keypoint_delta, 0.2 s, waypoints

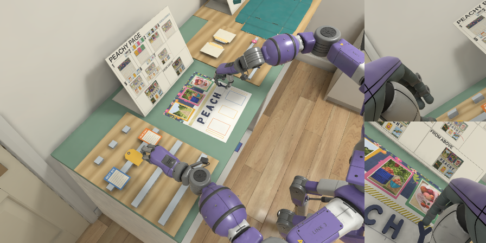R 184 905 836, 0 100 0, -87 0 49, 18, tips 15 23 124, 15 69 125, 6 44 69, -10 41 61. L -116 843 438, -60 71 37, 60 71 -37, 20, tips 15 -30 125, 24 -65 125, 6 -65 125, -10 -40 66. Base. Camera 947, 0 82 57, 100 0 0

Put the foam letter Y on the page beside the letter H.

R497522501487500508514500493t500505499i501495499m500500501r500499500 L500500499502503500497497504t500501500i500500500m500501500r500500501 B500500500
